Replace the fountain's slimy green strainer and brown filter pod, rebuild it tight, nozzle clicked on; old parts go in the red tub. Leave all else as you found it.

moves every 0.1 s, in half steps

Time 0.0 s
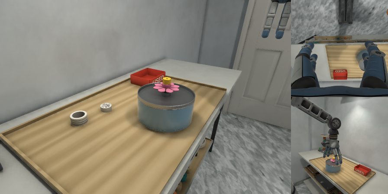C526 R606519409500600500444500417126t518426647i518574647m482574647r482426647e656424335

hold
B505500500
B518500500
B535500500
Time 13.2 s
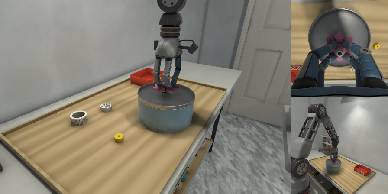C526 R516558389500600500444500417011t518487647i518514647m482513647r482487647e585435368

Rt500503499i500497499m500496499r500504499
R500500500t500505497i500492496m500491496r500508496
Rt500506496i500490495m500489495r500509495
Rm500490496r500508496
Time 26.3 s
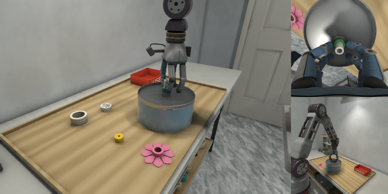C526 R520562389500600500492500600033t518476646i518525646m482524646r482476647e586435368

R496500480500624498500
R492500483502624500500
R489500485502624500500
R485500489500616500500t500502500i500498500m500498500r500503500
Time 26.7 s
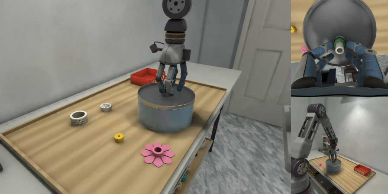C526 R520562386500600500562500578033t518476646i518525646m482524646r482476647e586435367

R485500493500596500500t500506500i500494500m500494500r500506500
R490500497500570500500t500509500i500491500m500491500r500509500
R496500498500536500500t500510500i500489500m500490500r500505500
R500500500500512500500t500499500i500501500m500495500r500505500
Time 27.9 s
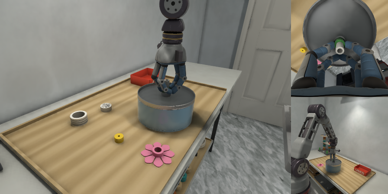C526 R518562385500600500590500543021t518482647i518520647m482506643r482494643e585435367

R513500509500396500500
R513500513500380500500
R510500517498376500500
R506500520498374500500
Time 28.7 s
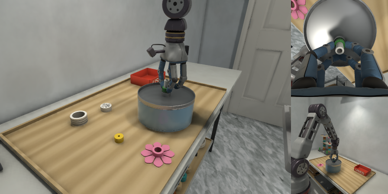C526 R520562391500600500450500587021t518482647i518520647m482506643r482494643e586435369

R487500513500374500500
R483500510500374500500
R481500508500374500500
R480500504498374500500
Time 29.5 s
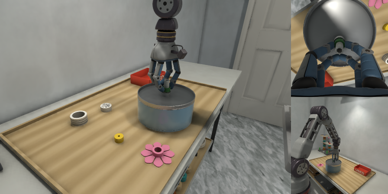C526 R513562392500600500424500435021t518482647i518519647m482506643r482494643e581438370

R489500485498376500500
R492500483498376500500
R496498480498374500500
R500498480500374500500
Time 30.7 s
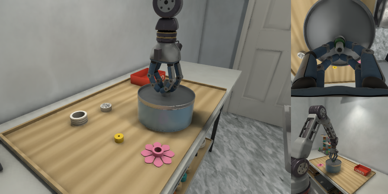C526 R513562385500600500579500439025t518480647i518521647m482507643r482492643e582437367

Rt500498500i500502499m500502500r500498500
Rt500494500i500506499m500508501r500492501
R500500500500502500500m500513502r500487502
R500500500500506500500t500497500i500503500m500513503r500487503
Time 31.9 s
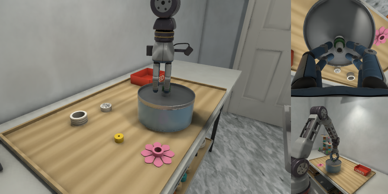C526 R512562390500600500479500402033t518475647i518525646m482524647r482476647e581438369

R510500517502620498500
R511500515500622500500
R515500511500622500500
R517500506500620500500
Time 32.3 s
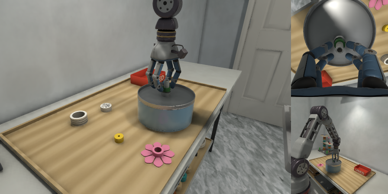C526 R514562393500600500419500442033t518475647i518525646m482524647r482476647e582437371

R518500502500620500500
R518500500500620500500
R518500496502622500500
R515500493502622500500
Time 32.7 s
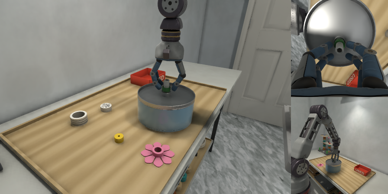C526 R518562393500600500405500532033t518475647i518525646m482524647r482476647e584436370

R515500489500620500500
R513500487500620500500
R508500483500620500500
R506500481500620500500
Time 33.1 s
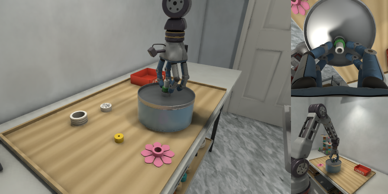C526 R520562391500600500460500592033t518475647i518525646m482524647r482476647e586435369

R502500482500620500500
R498500482500622500500
R492500483500622500500
R491500485500622500500
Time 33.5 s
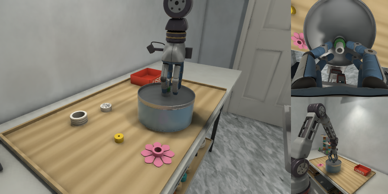C526 R520562387500600500542500591033t518475647i518525646m482524647r482476647e586435367

R489500487500614498500t500503500i500498500m500497500r500503500
R489500491500596498500t500506500i500495500m500494500r500506500
R489500493500572500500t500509500i500492500m500491500r500509500
R494500497500540500500t500506500i500489500m500495500r500505500
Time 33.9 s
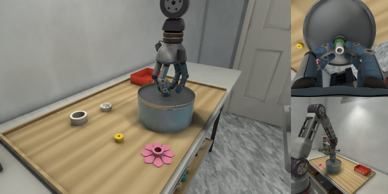C526 R518562385500600500590500544025t518480647i518522646m482519647r482481647e585435367

Rt500501500i500501500m500495500r500505500
R500500500500502500500t500503499i500497499m500498499r500502499
Rt500509497i500490496m500491497r500508497
Rt500513495i500482494m500486494r500514494
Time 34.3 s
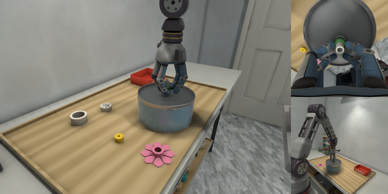C526 R518562385500600500592500538024t518481647i518522647m482515646r482485646e585435367

R502500502500496500500t500515494i500479492m500484493r500516493
R502500502500492500500m500489495r500511495
R504500502500478500500t500515494
R506500503500458500500r500508497
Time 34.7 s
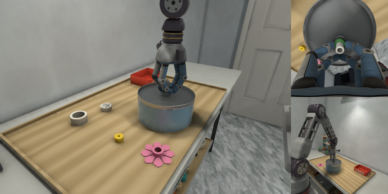C526 R518562385500600500589500545021t518483647i518520647m482506643r482494643e585435367

R511500507500426500500
R511500511500400500500
R511500515500384500500
R508500517500378500500
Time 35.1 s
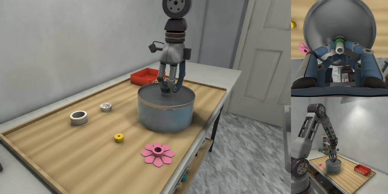C526 R520562386500600500555500583021t518483647i518520647m482506643r482494643e586435367

R504500520500378500500
R500500520498378500500
R496500518498378500500
R492500517500376500500
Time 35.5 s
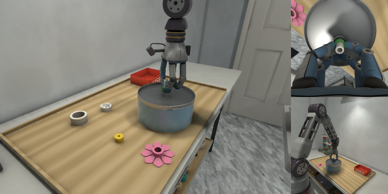C526 R520562390500600500464500593021t518483647i518520646m482506643r482494643e586435369

R487498515500376500500
R485498513500378500500
R483500510498378500500
R480500506498378502500
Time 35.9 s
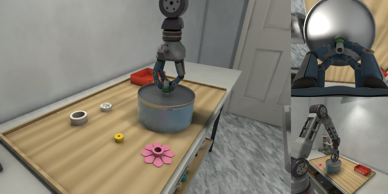C526 R518562393500600500406500534021t518482647i518520646m482506643r482494643e584436370

R480500502498378500500
R480498498500378500500
R481500494500378500500
R483500490498378502500
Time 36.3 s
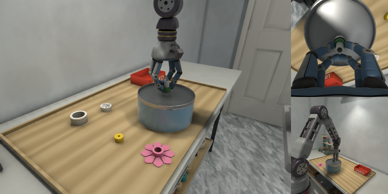C526 R514562393500600500413500452021t518483647i518520646m482506643r482494643e582437371

R485500485498378500500
R488498483500378500500
R492498481500376500500
R496498480498378500500
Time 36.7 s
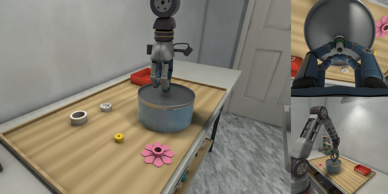C526 R512562390500600500479500402021t518482647i518520646m482506643r482494643e581438369

R500500480498378500500
R504500480500378500500
R508498483500388500500
R509498487500406500500t500514495i500482494m500493497r500507497
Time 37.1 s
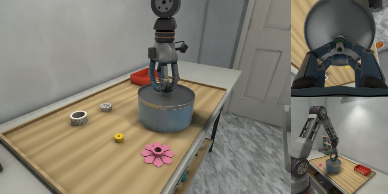C526 R512562387500600500551500414021t518482647i518520646m482506643r482494643e581437368

R507498493498438500500t500506498i500492498m500497499r500503499
R506500495500468500500t500499500i500499500m500501500r500499500
R502500498500488500500i500501500
Rr500499500
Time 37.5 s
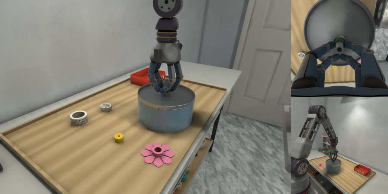C526 R513561385500600500580500439025t518480647i518521647m482507643r482493643e582437367

Rt500500499i500501500m500501500r500499500
Rt500499500i500502500m500502500r500498500
Rt500495500i500506500m500507501r500493501
R500500500500502500500t500493499m500513502r500487502
R500500502500506500500t500496500m500513503r500487503
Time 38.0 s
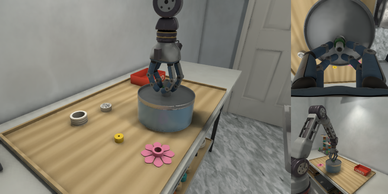C526 R513561385500600500580500440032t518477647i518525647m482511644r482489644e582437367

R498500502500516500500t500499500i500500499m500510502r500490502
R496500504500544500500t500501500r500494501
R493500509500574500500i500497500m500503501
R493500515500598500500
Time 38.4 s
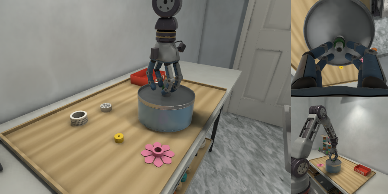C526 R512561386500600500559500419035t518475647i518526646m482523646r482477646e582437368

R494500517500612500500
R498500518500618500500
R500500518500620500500
R506500518500620500500
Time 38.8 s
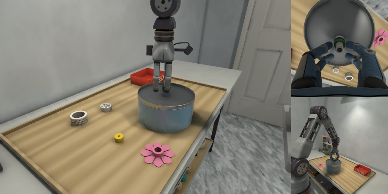C526 R512561390500600500483500401033t518475647i518524647m482524647r482476646e581438369

R510500517502622500500
R511500515502622498500
R513500511500620500500
R515500507500620500500
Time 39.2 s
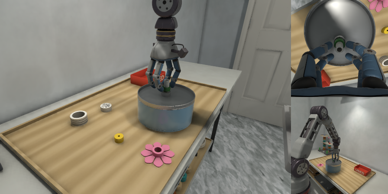C526 R513561393500600500421500438033t518475647i518524647m482524647r482476646e582437370

R518500504500620500500
R518502500500620500500
R520500498500620500500
R517498492502622500500
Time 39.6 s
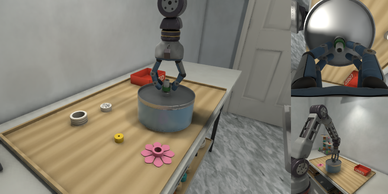C526 R517562393500600500401500517033t518475647i518524647m482524647r482476646e584436370

R515500491502622500500
R513500487500620500500
R511500485500620500500
R506500481500620500500
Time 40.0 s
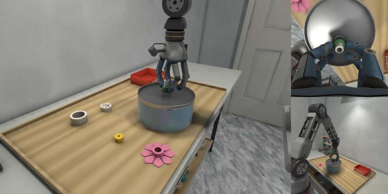C526 R520561391500600500456500590033t518475647i518524647m482524647r482476646e586435369

R502500480500622500500
R498500482500622500500
R494500482500620500500
R491502485500620500500
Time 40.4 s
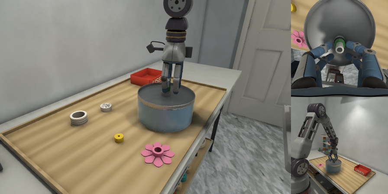C526 R520561387500600500528500596033t518475647i518524647m482524647r482476646e587435367

R489500487500618500500t500502500i500498500m500498500r500501500
R489500489500602498500t500505500i500494500m500494500r500505500
R489500493500578500500t500508500i500491500m500491500r500508500
R494500497500546500500t500510500r500510500
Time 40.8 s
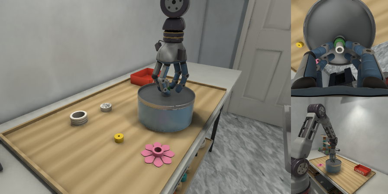C526 R518562385500600500589500546026t518480647i518521647m482519647r482480646e585435367

Rt500502500i500500499m500495500r500504500
Rt500499499m500495500r500504500
Rt500505498i500492497m500496498r500503499
Rt500511497i500484496m500490496r500510497
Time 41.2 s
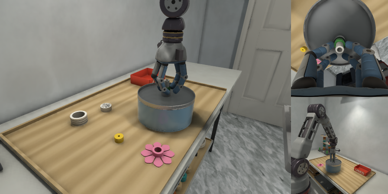C526 R518562385500600500592500539025t518480647i518521647m482513647r482486646e585435367

R500500500500498500500t500515495i500479493m500485493r500515493
R500500502500494500500t500516494i500478492m500486493r500514493
R502500502500480500500m500491496r500509496
R504500504500462500500
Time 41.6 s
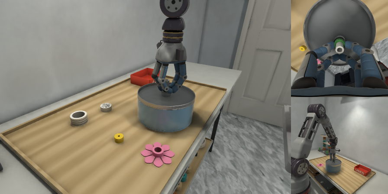C526 R518562385500600500590500544022t518482647i518520647m482505643r482494643e585435367

R509500505500434500500
R511500511500404500500
R511500515500386500500
R510500517500378500500
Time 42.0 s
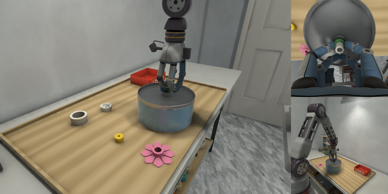C526 R520562387500600500550500587022t518482647i518520647m482505643r482494643e586435367

R506500518500378500500
R502500518498378500500
R498500518498378500500
R494500519500376500500
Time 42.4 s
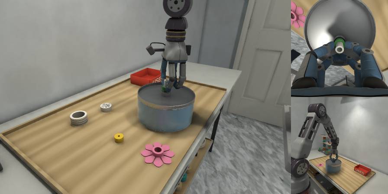C526 R520561390500600500468500595022t518482647i518520647m482505643r482494643e587435369

R489500515500376500500
R485500513500378500500
R483500510498378500500
R482500506498378500500
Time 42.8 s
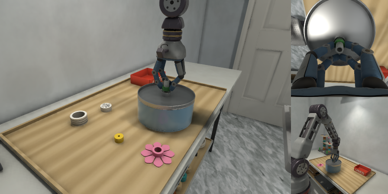C526 R518561393500600500407500538022t518482647i518520647m482505643r482494643e585436370

R482500504500378500500
R482500498500378500500
R481500494500376500500
R483500490498376500500
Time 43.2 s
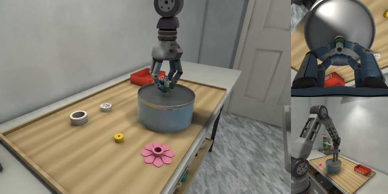C526 R514561393500600500411500455021t518482647i518520647m482505643r482494643e582437370

R485500487498378500500
R489500485500378500500
R492500483500378500500
R496500480500378500500
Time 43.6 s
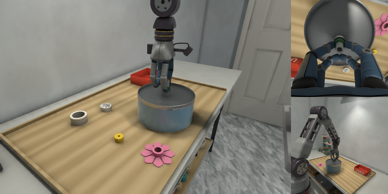C526 R512561390500600500475500403022t518482647i518520647m482505643r482494643e581438369

R500500480498378500500
R504498482498378500500
R506498483500386500500
R507496487500402500500
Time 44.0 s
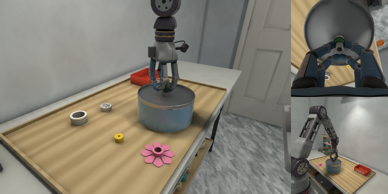C526 R512561387500600500555500416021t518482647i518520647m482505643r482494643e582437368

R507496491500430500500
R506496497498462500500
R502496498500484500500
R500498500500496500500
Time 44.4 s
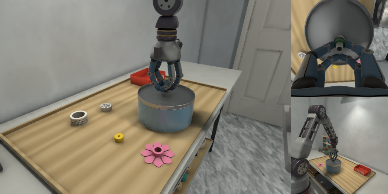C526 R513560385500600500579500439021t518482647i518520647m482505643r482494643e583437367

hold
hold
hold
R500488500
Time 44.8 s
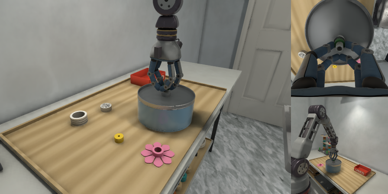C526 R513560385500600500580500439021t518482647i518520647m482505643r482494643e583436367

R500472500
R500452500
R498444500500502500500
R488446499500514500500
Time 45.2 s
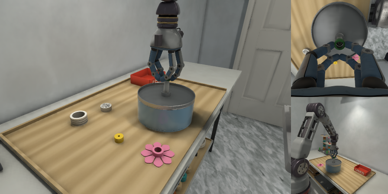C526 R513551385500600500579500438021t518482647i518520647m482505643r482494643e587434366

R471464495500530500500
R447490489500548500500
R424514485500562500500
R408536481500570498500
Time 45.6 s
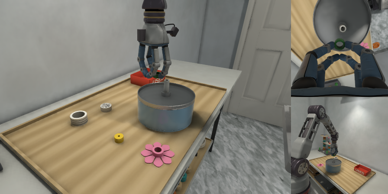C526 R504549383500600500558500418021t518482647i518520647m482505643r482494643e582437365

R400544479500572500500
R397548476500572500500
R399550477500572502500
R406558479500572502500
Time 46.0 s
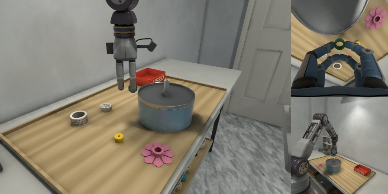C526 R481559378500600500505500400021t518482647i518520647m482505643r482494643e564449365

R418568484502572502500
R441580490500572500500
R464588497500570502500
R484594504500558502500
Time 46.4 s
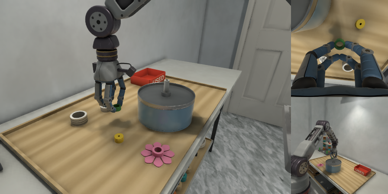C526 R470576376500600500457500410021t518482647i518520647m482505643r482494643e550462365

R496592504500544502500
R502572504500524500500
R502544502t500512496i500484495m500494497r500506497
R502520500t500504499i500494499m500498499r500502499
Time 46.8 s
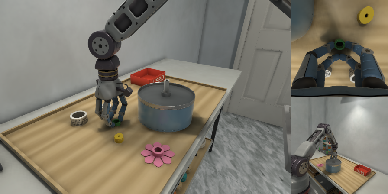C526 R470588377500600500444500417022t518482647i518520647m482505643r482494643e545469366

R502510500t500499500i500501500m500501500r500499500
hold
Rt500499500m500501500r500499500
R500500500i500501500m500501500r500499500
Rt500498500i500503500m500503500r500497500
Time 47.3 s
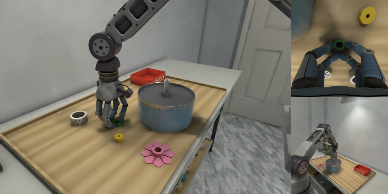C526 R470589377500600500444500417026t518480647i518521647m482507643r482492644e545470366

Rt500494499i500507500m500510501r500490501
Rt500492499i500509499m500515502r500486502
Rt500496500i500507500m500514503r500487503
Rt500499500i500503500m500510502r500491502
